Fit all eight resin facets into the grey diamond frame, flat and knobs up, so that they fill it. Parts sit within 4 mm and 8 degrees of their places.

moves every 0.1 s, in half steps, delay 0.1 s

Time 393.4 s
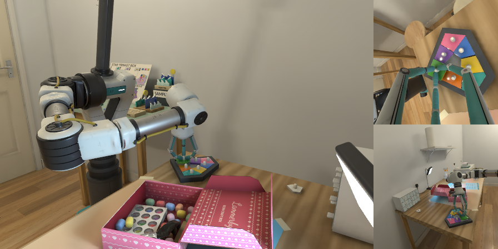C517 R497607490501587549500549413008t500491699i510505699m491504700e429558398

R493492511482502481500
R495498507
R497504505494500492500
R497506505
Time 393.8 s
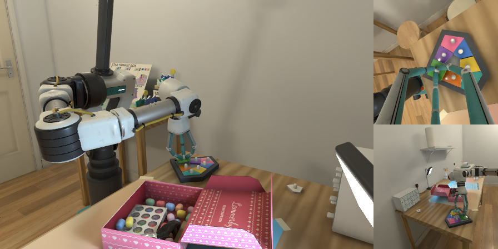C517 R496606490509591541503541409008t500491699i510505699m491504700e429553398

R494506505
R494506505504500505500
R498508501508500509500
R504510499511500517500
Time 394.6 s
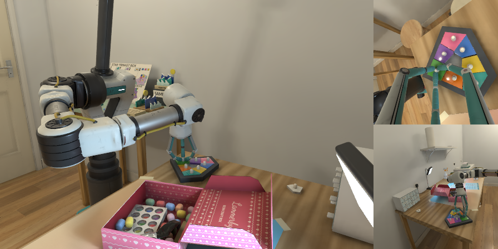C517 R496609490502588547500547412008t500491699i510505699m491504700e429557398

R503502500
hold
hold
hold
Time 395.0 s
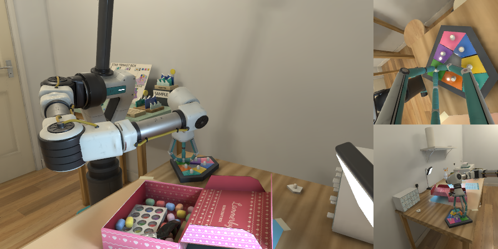C517 R496610490499587550498550413008t500491699i510505699m491504700e429559399

R500496503t500503499i494498498m507498497
Rt500501499i498499499m502499499
R500494503t500499500i501500500m499500500
R500494503t500498500i501501500m499500500
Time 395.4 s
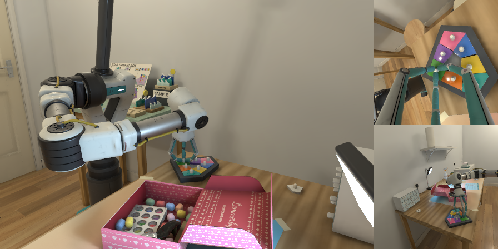C517 R496610490499587550498550413008t500491699i511505699m491505699e429559399

R500492503t500498500i501501500m498501500
R500488503t500497500i502501500m498501500
R500482503t500494500i505503500m495503500
R501478502i503502500m496503500
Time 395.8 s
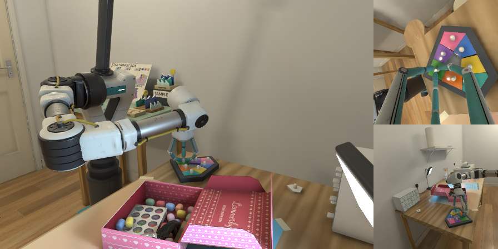C517 R496609490499587550498550413013t500488699i513506699m488505700e429559399

R507474499500502500500t500496500i501502500
R516474494500508500500
R536480483500516500500
R557488471502526499500
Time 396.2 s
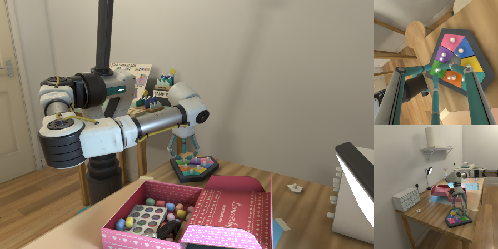C517 R497605490499587550497550413022t500483699i515509699m485508700e430557399

R582494455503536500500e499494498
R606496443504548499500
R625498432503556497500
R637498427503562497500
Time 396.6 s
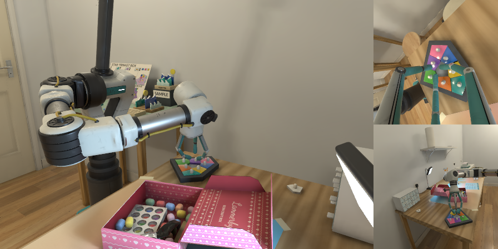C517 R509604483508586551482551416022t500483699i515509699m485508700e430556399

R645498424502566496500
R649498423502568496500
R649498423502568493500
R650498424502568493500e545484525
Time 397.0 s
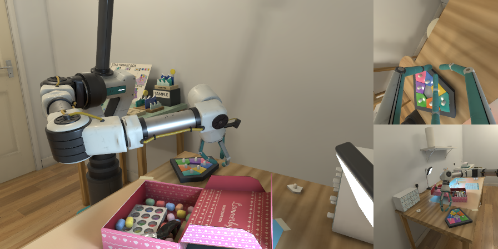C517 R533604471526585546455553428022t500483699i515509699m485508700e434555401

R650498424502568493500
R652498426501568494500
R647498427501566494500
R640500433499564493500
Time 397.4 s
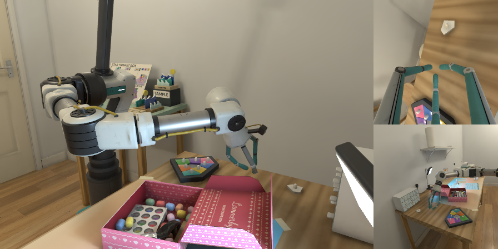C517 R558604457543583535434555449022t500483699i515509699m485508700e442552405

R622502443498556494500
R601504452498546494500
R574510467499534496500
R549512477499524496500
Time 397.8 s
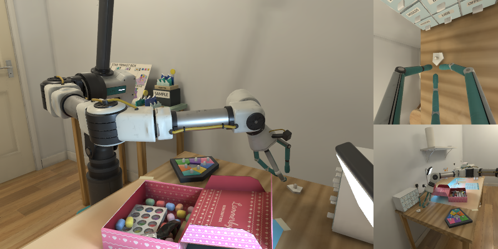C517 R579604446553582520423557472022t500483699i515509699m485508700e453549414

R528508490
hold
hold
hold
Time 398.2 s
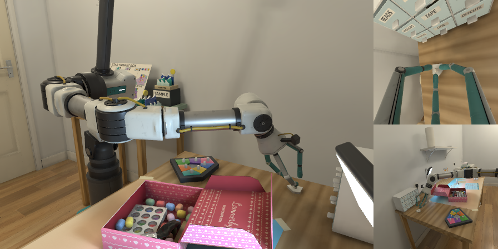C517 R585606442556581514421558480022t500483699i515509699m485508700e456549417

hold
hold
R498498501
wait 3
R503508510
R507518518
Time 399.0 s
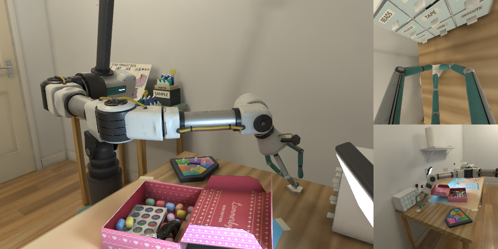C517 R585606442557581514421558480022t500483699i515509699m485508700e456549417

R511528522
R511532522
R507528518
R505520512t500503500i498499500m503499500
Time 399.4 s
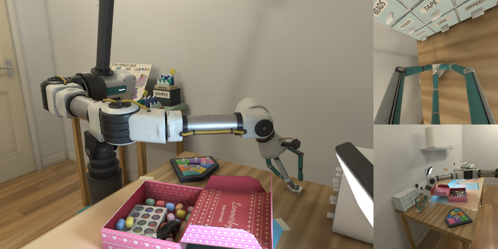C517 R587611445556581514421558480022t500483699i515509699m485508700e458551419

R502512506t500505500i496498500m505498500
R500508503i496498500
Rt500505500i496498500m505498500
Rt500505500i496498500m500501500
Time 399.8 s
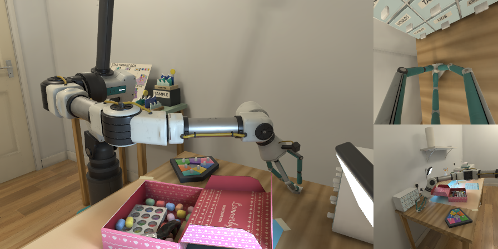C517 R588613446557581514421558480012t500487699i511506699m489506699e458553420

Rt500505500i500501500m500501500
Rt500501500i499501500m502500500
Rt500504498i494498498m508497498
Rt500505498i492497498m509496498
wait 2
R498478501
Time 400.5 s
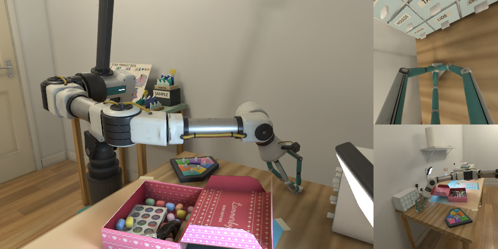C517 R588613446557581514421558480008t500490699i510504699m490504699e458553420

R497456503498502501500
R489434509498508501500
R476426518498516501500
R449444532498534501500
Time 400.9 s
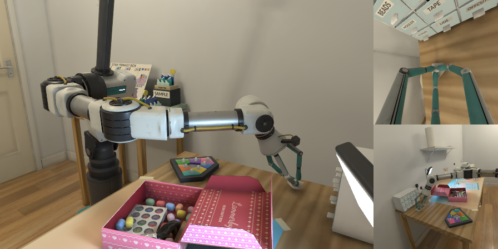C517 R587607446557581512421558482008t500491699i510505699m490505700e458550419

R423468546500552503500
R399486560501568502500
R385494568501580502500e487428497
R371498574501590502500
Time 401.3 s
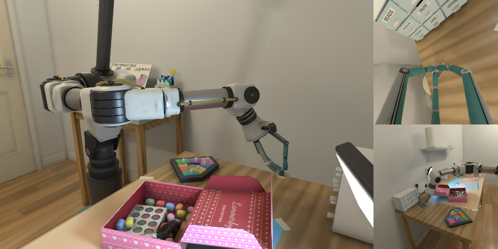C517 R575602452557582497418557504008t500491699i510505699m490505700e454538415

R361498580501602502500
R352498585500610503500
R347496588500616503500
R346496587500618503500e570472600
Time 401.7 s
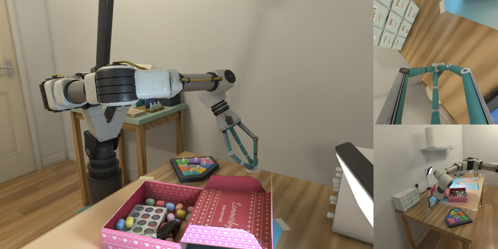C517 R553602463547583469431556546008t500491699i510505699m490505700e457528420

R344496588500618503500e567474605
R346496584500616503500e556458607
R354496580500610503500e542444603
R369496570500598503500e527434595
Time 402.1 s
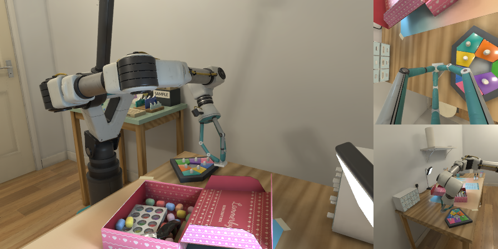C517 R527602475520583448471555578008t500491699i510505699m490505700e467522436

R392496558501584502500e514438577
R421502543501562502500e508454556
R449512529501542502500e507478536
R473522517i492496497m509497497
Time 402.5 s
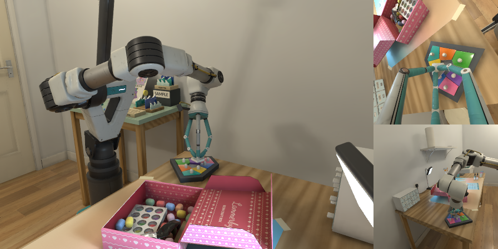C517 R509602483497583445506555583008t500491699i510505699m490505700e471512449

R486526509501512502500
R494524505
hold
hold
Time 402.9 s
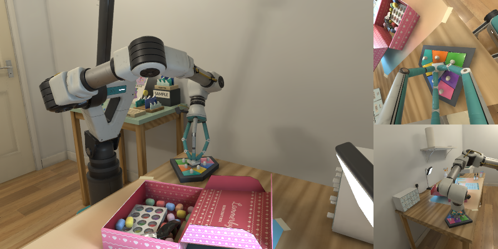C517 R507606484492584446512555583008t500491699i510505699m491505700e472512452

hold
hold
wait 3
R497494500513496500500
R496492498526492499500
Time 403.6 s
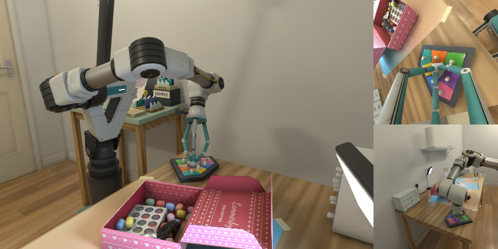C517 R506607484492584446512555583008t500491699i510505699m491505700e472513451

R498492494531494500500
R499494493530496501500
R499500496520498502500
R499504498
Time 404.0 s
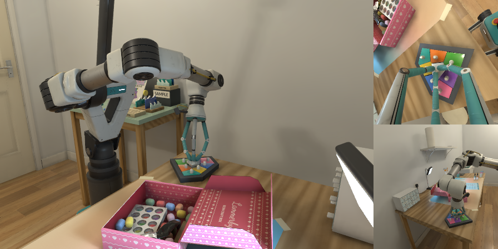C517 R506607484494590458509543590008t500491699i510505699m491505700e468513442

R497508497
R499506493
R499506496494500499500
R500506500489500499500
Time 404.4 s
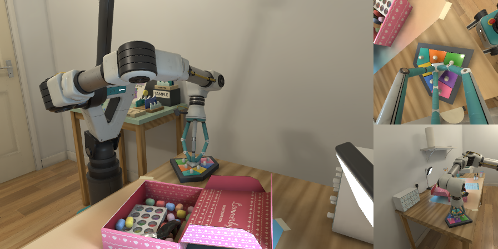C517 R506608484493592462509538592008t500491699i510505699m491505700e466515439

R499508508480500498500
R499508511477500498500
R500508513477500498500
R502506512480502498500
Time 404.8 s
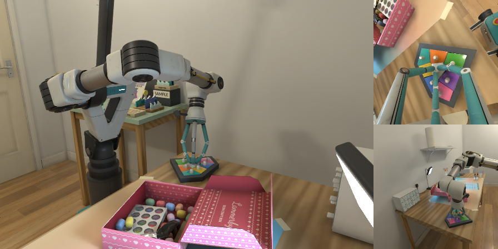C517 R506609483494589455509546589008t500491699i510505699m491505700e469514444

R502504512486502499500
hold
hold
hold
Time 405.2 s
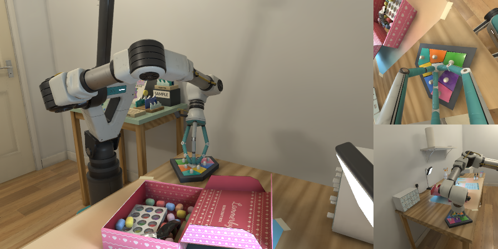C517 R506610484494585447510553584008t500491699i510505699m491505700e472514450

hold
Rt500502499i496499498m504498498
R500496503t500501500i500500501m500500501
Rt500499500i501500500m499501500
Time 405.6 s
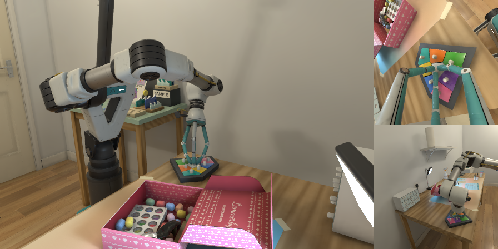C517 R506610484494585447510553584008t500491699i510505699m490505700e472514450

R500494503t500498500i501501500m499501500
R498492501t500497500i502501499m498501499
R498486501t500497500i502501500m498501500
R498468501t500494500i504503500m496503500
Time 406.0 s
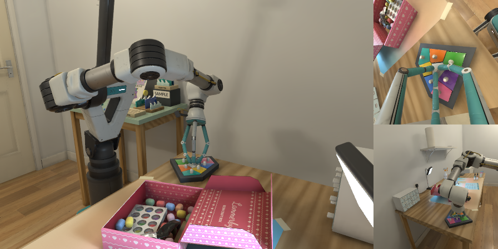C517 R506609484494585447510553584013t500488699i512506699m488506700e472514450

R500448503m497502500
R501420507i502502500
R503400516
R505402535e479426541
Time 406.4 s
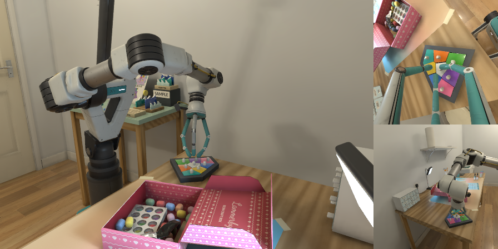C517 R507601485494585447510553584022t500483699i515509700m485508700e470510450

R508420550
R510450565
R511474569
R509490558
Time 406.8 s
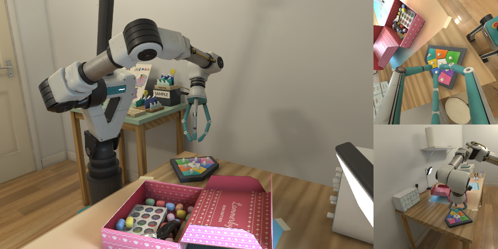C517 R508589492494585447510553584022t500483699i515509700m485508700e468501457

R506496545500502500500
R505498527
hold
hold
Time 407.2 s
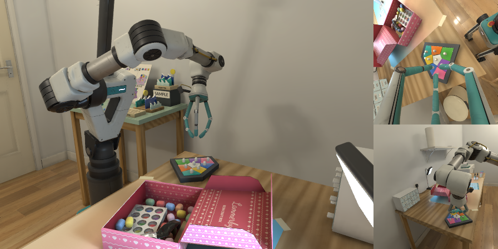C517 R509588499493584447511554584022t500483699i515509700m485508700e470501464

hold
hold
hold
hold
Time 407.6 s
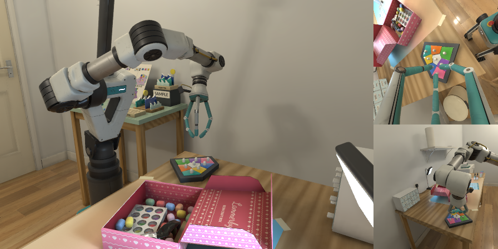C517 R510588499493585447511553584022t500483699i515509700m485508700e471501464

hold
hold
hold
hold
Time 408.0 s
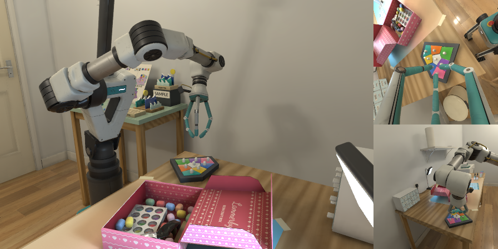C517 R510588499493585447511553584022t500483699i515509700m485508700e471501464

done
